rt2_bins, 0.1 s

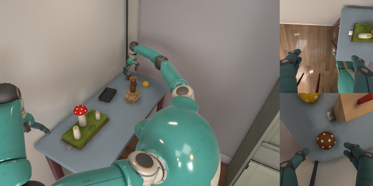R 570 -601 68, 13 -4 -99, 32 95 0, 91, tips 0 -54 146, 12 53 147, -12 54 147. L 432 349 280, 1 0 -100, 0 -100 0, 126, tips 0 75 145, 12 -74 147, -12 -74 147. Base. Camera -100 548 865, 36 -71 -61, -88 -48 5

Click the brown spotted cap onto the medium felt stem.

0 128 128 123 128 128 128 88 128 130 128 128 126 128 128 126 128 128 128 128 128 128 128 0 128 128 128 128 128 128 128 128 128 128 128 128
